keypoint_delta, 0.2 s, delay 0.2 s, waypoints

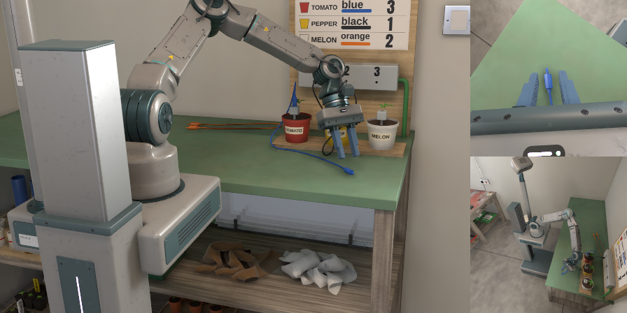R 270 483 1352, 16 87 -47, -94 0 -33, 30. Base. Camera 540, -1 33 94, 100 4 0

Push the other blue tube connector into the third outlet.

R499537502504500504506500500 B500500500
